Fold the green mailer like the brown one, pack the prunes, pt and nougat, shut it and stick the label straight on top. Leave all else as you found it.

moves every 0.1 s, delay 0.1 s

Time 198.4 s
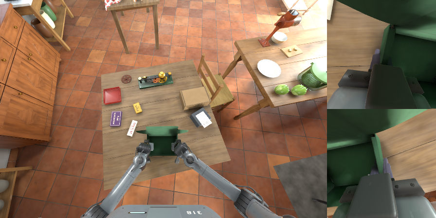C568 R528738273500597526600500501013e589647204 L472744272500597524600500501013e435649189 E500569

hold
R500512501500500500508
R500517501
R500521501
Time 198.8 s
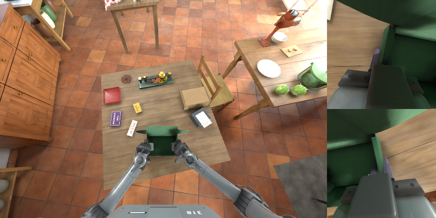C568 R527739273500597526600500501014e589647204 L472744272499597524600500501013e435649189 E500569

R500523501500500500508
R500517500
R500512499
R499512499
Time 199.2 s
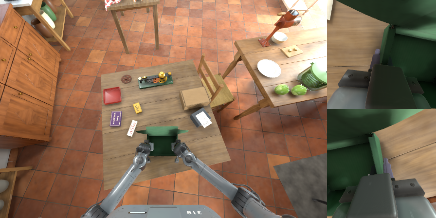C568 R528743273500597526600499501015e587648205 L473744272500597524600500501013e435649189 E500569

R499512499
hold
hold
hold
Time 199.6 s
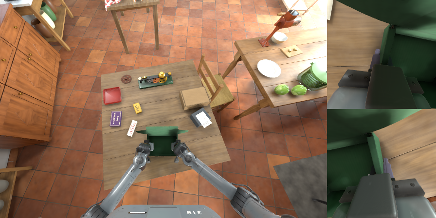C568 R528744273500597525600499500014e586648205 L473744272500597524600500501013e435649189 E500569

hold
R500510500501499501510 L500503500502500500510
R500510500501499501508 L500503500502500500509
hold
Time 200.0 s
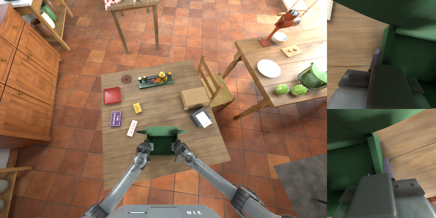C568 R528744273500597524600500501014e586648205 L473744272499597524600500501013e435649189 E500569

R499509500502500500500
R500509500502500500500
hold
R500502498502500500510 L500497498502500500510
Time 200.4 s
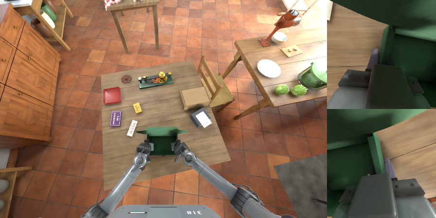C568 R527744273499597524600500501022e586648205 L473744273500597524600500501022e435649189 E500569

R501489495 L500484494
R500470490502500500527 L500468490501500500528
R500453488 L500453487
R504446487501500500522 L496448485500500500540
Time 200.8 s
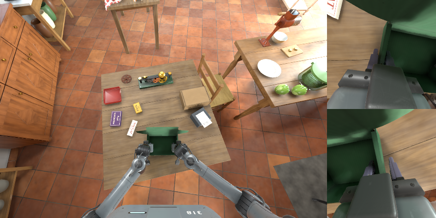C569 R527735270499597526600500501048e590647203 L473734270500597525600500501026e432648185 E500569

R510447483500500500500 L489451481500500500530
R523461477499501500500 L476465476499500500515
R541481473498501500500 L459483472
R554495470498500499500 L449495469498500500500
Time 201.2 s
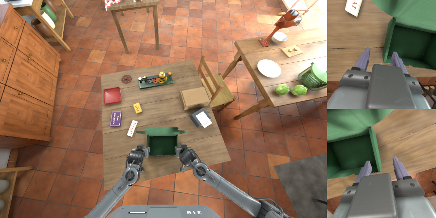C568 R538715260499597524600501501064e605638190 L462716259500597525600499501063e418640171 E500569

R558499468498500499500 L446500468498500500500
R558499470498500500496e528463462 L445500469498500500497
R557499471e530459471 L444499469498500500500
R544499478499500500500 L458499475
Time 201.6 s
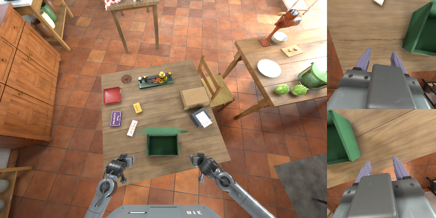C568 R560715248500598522600500501064e614627177 L441715247501598522600499501060e422630154 E500569

R520500489 L480500488499500501500
hold
hold
L500501500
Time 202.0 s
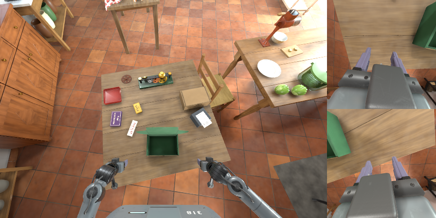C568 R568715243499598521600500501060e621618172 L433715242500598521600500501060e425625148 E500569

hold
hold
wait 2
B501501499
L500500500 B505506489
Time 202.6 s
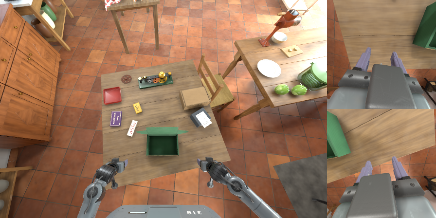C568 R568715243500598521600500501060e621618172 L433715242500598521600500501060e425625148 E500569

B514514472
B522521456
R498500503 B527525448
B526525449
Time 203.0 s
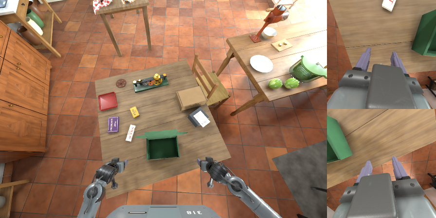C568 R568715243499598521600500501060e623618173 L433715242500598521600500501060e427625145 E500569

B520520460
B511511479
hold
hold
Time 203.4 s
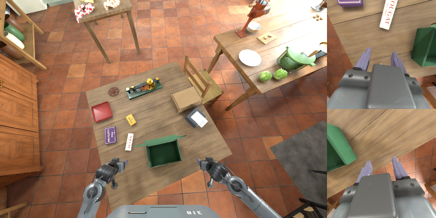C568 R568715244499598521600500501060e621618172 L433715242500598521600500501060e425626148 E500569

hold
hold
hold
hold
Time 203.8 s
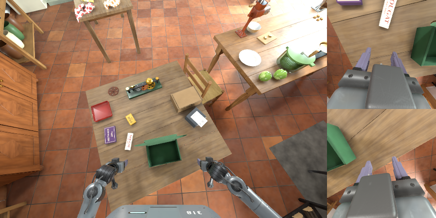C568 R568715243500598521600500501060e621618172 L433715242500598521600500501060e425625148 E500569

L492503510499499500504
L483506522497497500511
L475508534496496499500
L469511540495495499517
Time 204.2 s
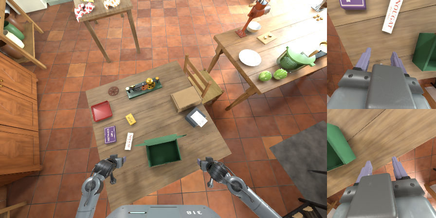C568 R568715243500598521600500501060e621618172 L428717248499598518600500504060e427630153 E500569

L466512543495495499500
L466511544495495500507
L466511543494495500500
L466511543494494500507
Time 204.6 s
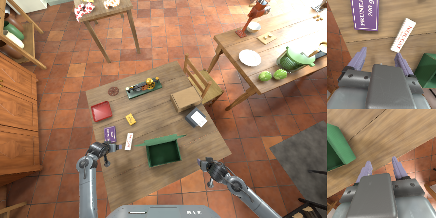C568 R568715243500598521600500501060e621618172 L411723269500600509599499512084e434648184 E500569

L466511544495494500500
L467512542495495500503
L473519535496496500500
L481525525497497500500
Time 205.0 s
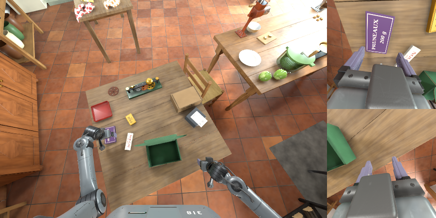C568 R568715243500598521600500501060e621618172 L398729287500600502598500520094e425650208 E500569

L489518511
hold
L501501499500500500500
hold
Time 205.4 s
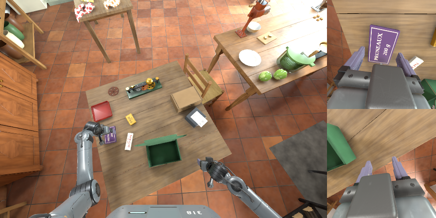C568 R568715243500598521600500501060e621618172 L395734290500600500598500522094e421649213 E500569

hold
L500513498
L500526497500499500497
L500528498
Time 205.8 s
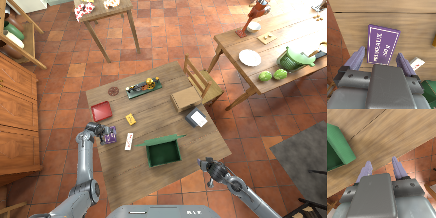C568 R568715243500598521600500501060e621618172 L395740290500600500597500522094e419648214 E500569

L500521500
L500512500
hold
L500500500500500500497
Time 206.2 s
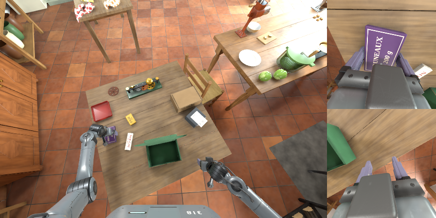C568 R568715243500598521600500501060e621618172 L395746290500600500597500523091e418647216 E500569

hold
L500500500500500500497
hold
L501500500500500500497
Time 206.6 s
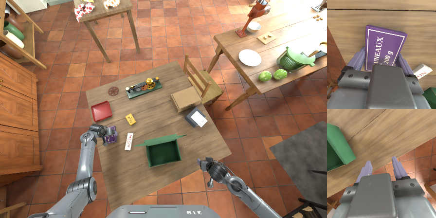C568 R568715243500598521600500501060e621618172 L395745290500600500597500523085e418647216 E500569

hold
L500500500500500500497
L500500500
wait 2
L500487500500500500497
L502474498
L512467486
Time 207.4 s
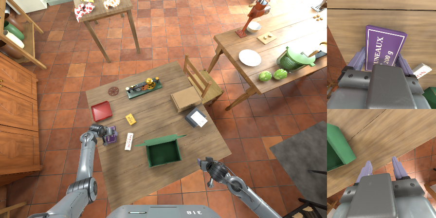C568 R568715243500598521600500501060e621618172 L395742290500600500597500523084e419648213 E500569

L525467473
L535474460500501500500
L540481455
L541484453
